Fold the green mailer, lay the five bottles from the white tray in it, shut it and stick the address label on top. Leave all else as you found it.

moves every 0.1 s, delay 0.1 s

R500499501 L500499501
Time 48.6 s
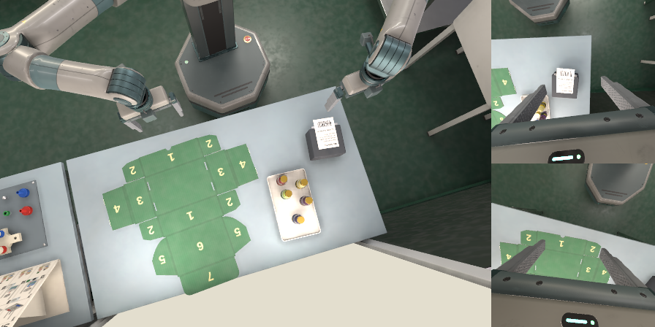C581 R431727319500600500593500537128e351671347 L579718332500600500593500537128e608664411

R500497501 L500497501
R500491501e502492498 L500491501e499493498
R501482502e502483498 L500482502e499484498
R501473502e502475498 L500473502e499476498
R500467502e503471499 L500467502e498472498
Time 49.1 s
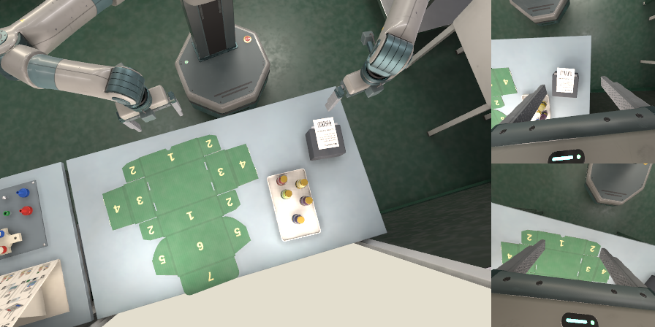C581 R431723319500600500593500537128e351667347 L579714332500600500593500537128e608659411

R500467501e503471499 L500467502e498472498
R500469501e503473498 L500470501e498473497
R500472501e502474498 L500473501e499475498
R501472501e502473498 L501472501e499474498
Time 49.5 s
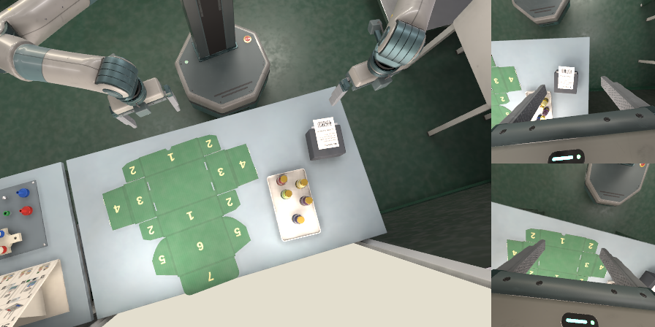C581 R431712319500600500593500537128e352657347 L579703332500600500593500537128e608649411

R500472502e502472499 L501472502e499474498
R500476502e502475499 L500475502e499476498
R500483502e501480498 L500483502e500481498
hold
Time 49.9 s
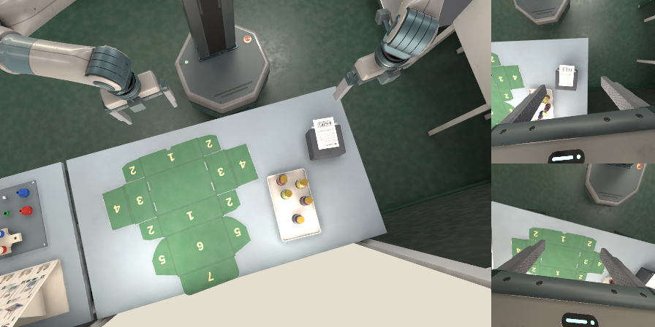C581 R431703319500600500593500537128e351648347 L579694332500600500593500537128e608640411

hold
hold
hold
hold
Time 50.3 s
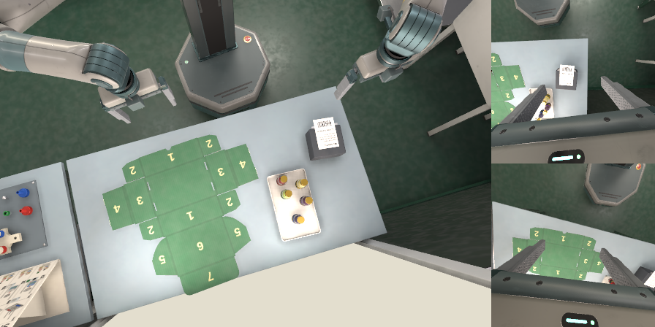C581 R431702319500600501593500537128e351647347 L579694332500600500593500537128e608639411

hold
B500498500
B502492500
B504482499
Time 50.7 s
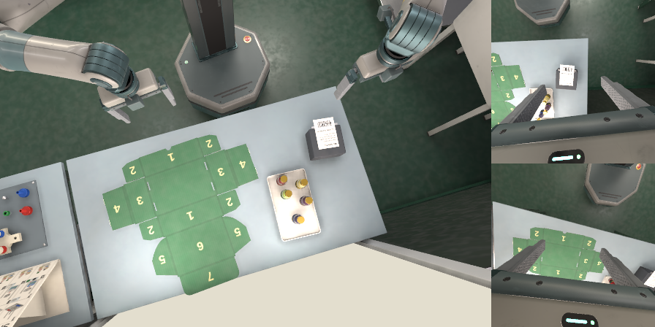C581 R430702319500600500593500537128e350647346 L579693332500600500593500537128e607639411

B505471498
B507462498
B509454498
B510447497
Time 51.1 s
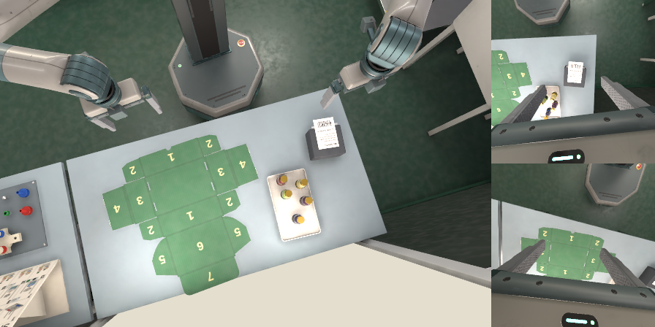C581 R415702310500600500593500536128e336647338 L564693322500600500593500536128e593639401

B510442496
B511438496
B512436497
B512435497
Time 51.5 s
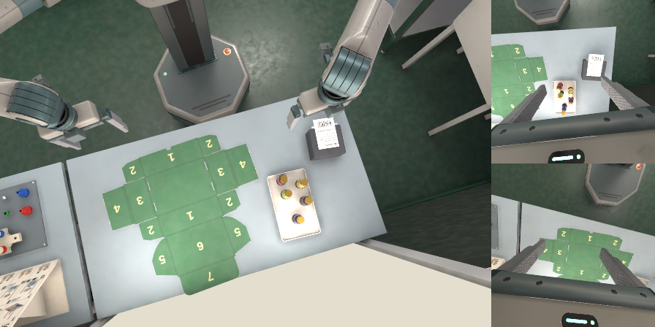C581 R390702296500600500594500535128e311647325 L539693307500600500594500535128e569639385

B512435496
B512437496
B511441497
B510447497
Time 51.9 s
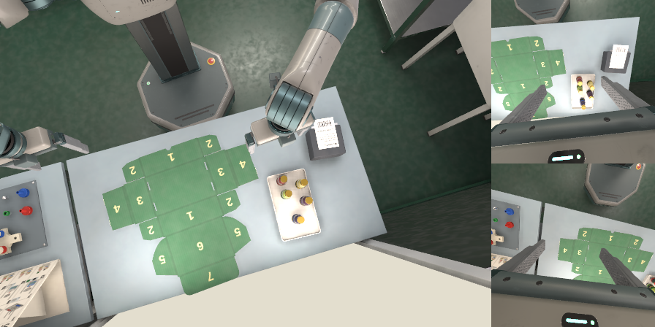C581 R364702281500600501594500534128e286647312 L513693290500600500594500534128e544639369

B508454497
B507461498
B506470499
B504480499
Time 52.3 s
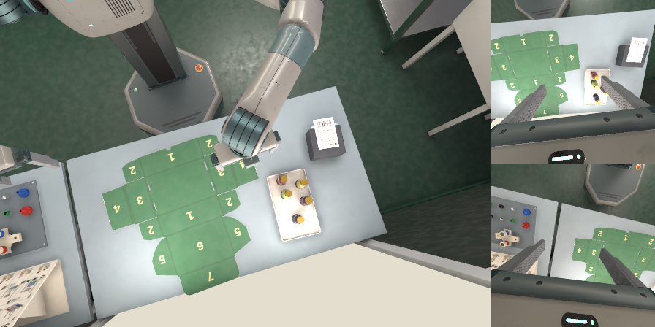C581 R347702273500600500594500534128e270647303 L496693281500600500594500534128e528639360

B502490499
hold
hold
hold
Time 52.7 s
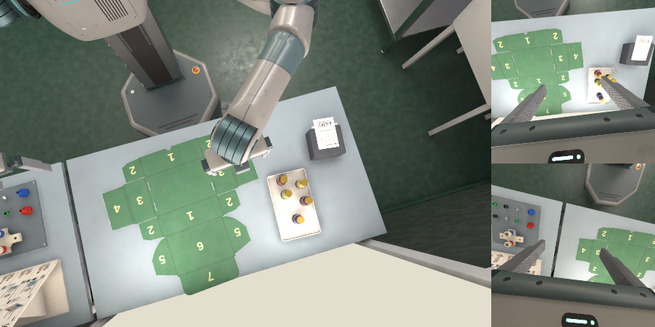C581 R346702272500600500594500533128e267647302 L495693280500600500594500534128e526639358

hold
hold
hold
hold
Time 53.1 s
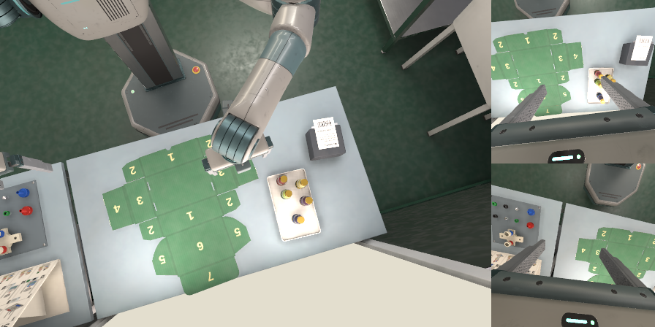C581 R345702271500600500594500533128e267647302 L494693279500600500594500534128e526639358

hold
R505501502500500500492 L501503501500500500474
R522515503 L501522495
R543530504500500500492 L502544487500500500466
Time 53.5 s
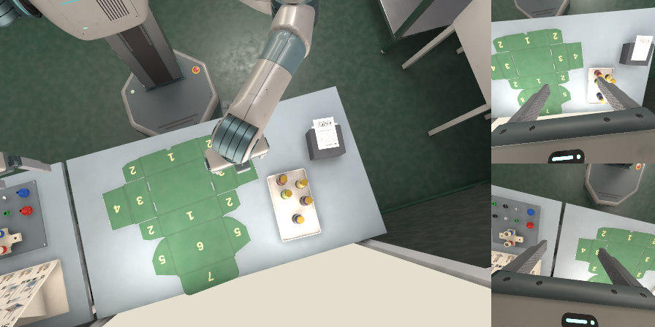C581 R347703272500600500594500533120e268647301 L494695279500600500594500534102e526640357

R558542505 L503561482
R565546505500500500491e553508466 L505566480500500500474
R565546506 L504567481
R564545507499500499492 L503565482499501500475
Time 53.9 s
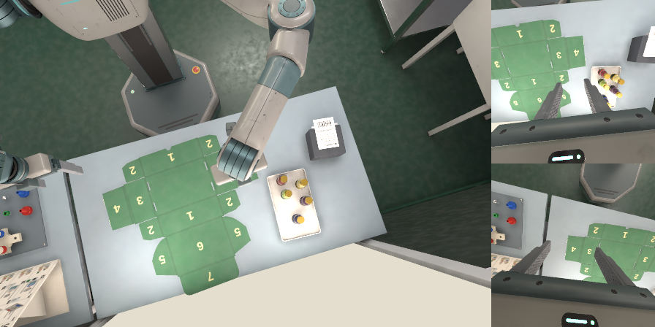C581 R366717273499600501594500533103e281649292 L495715273500600501594500534051e525649353

R563545508 L502565482e490536484
R564545507499500499491 L502565482499500500483e487534483
R565546506 L502567483499500500500
R565546505500500499492 L502567485499500500493
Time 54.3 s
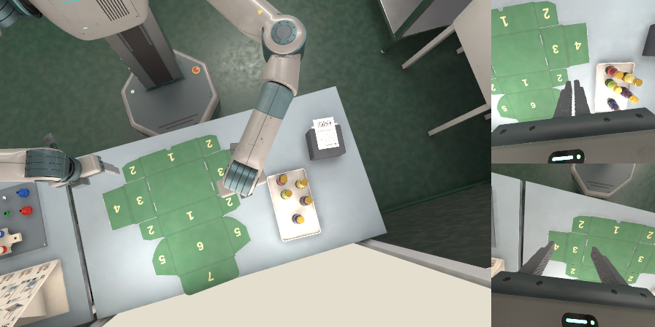C581 R391735275499600500594500533086e307656280 L496741265500600501594500533007e521664346

R564547505 L502568489
R562547506499500499495e566528491 L501568493
R556553506 L500568497
R547559504 L500564500
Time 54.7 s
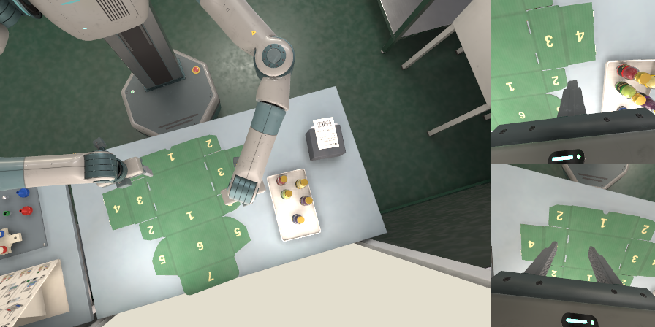C581 R413752276499600500594500533073e330666276 L497765261499600501594500533000e516678343

R530568503 L499544501
R515570501 L499522501
R504558500
R500541500
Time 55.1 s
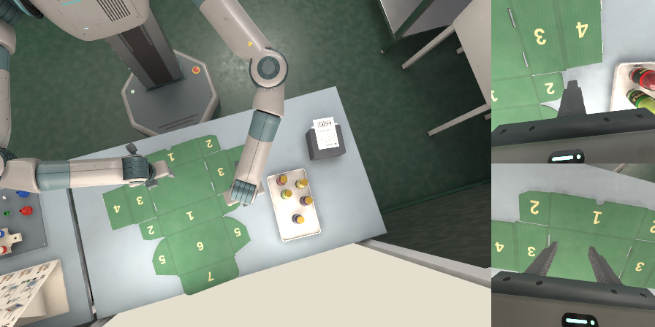C581 R421776277499600500594500533073e340681277 L497777261500600500594500533000e514685342

R499527500
R499521500
R499513501
hold
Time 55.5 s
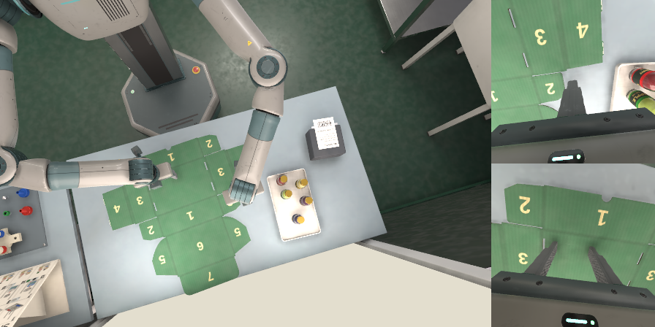C581 R421781277500600499594500533073e341685278 L497777262500600500594500533000e514685342

hold
hold
hold
L497509499
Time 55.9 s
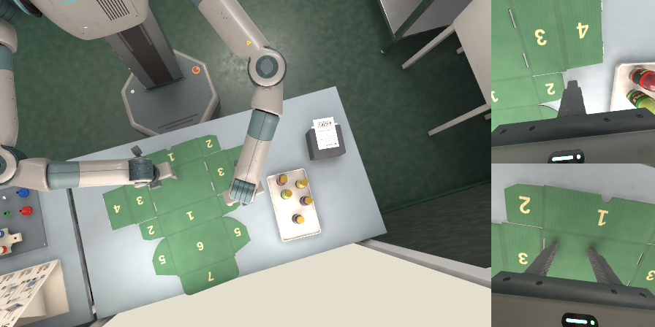C581 R421781277500600500594500533073e341685278 L497777262500600500594500533000e514685342

L495517498
L494518498
L494512498
L493505498
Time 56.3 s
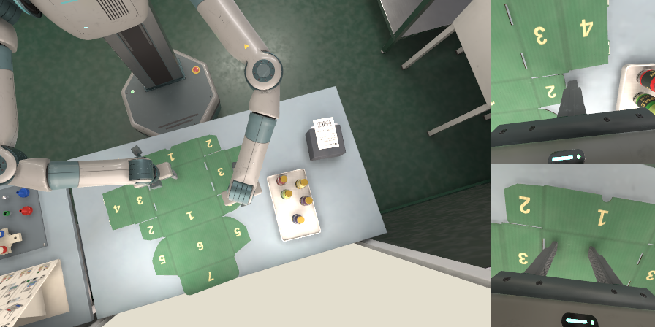C581 R421781277500600500594500533073e341685278 L495782261500600500594500533000e511688341

L491502498
L491502498
L492501498
L494493498
